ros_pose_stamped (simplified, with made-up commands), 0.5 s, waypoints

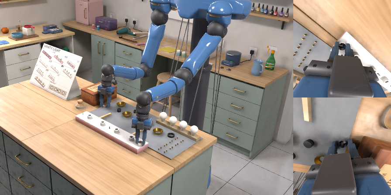R 538 -245 25, 15 6 -99, 38 -93 0, 37. L 727 224 52, 15 9 -98, 50 -87 0, 23. Base. Camera 1858 1199 999, -69 -58 -43, -66 75 4
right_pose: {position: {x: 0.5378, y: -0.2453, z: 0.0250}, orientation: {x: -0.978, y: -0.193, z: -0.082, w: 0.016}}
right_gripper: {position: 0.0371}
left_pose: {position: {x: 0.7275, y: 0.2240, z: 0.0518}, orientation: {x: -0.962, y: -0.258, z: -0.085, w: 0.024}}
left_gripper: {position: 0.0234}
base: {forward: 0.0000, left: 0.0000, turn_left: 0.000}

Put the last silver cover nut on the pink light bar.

right_pose: {position: {x: 0.5376, y: -0.2454, z: 0.0251}, orientation: {x: -0.977, y: -0.193, z: -0.087, w: 0.014}}
right_gripper: {position: 0.0000}
left_pose: {position: {x: 0.7270, y: 0.2237, z: 0.0513}, orientation: {x: -0.962, y: -0.258, z: -0.084, w: 0.024}}
left_gripper: {position: 0.0354}
base: {forward: 0.0000, left: 0.0001, turn_left: 0.000}
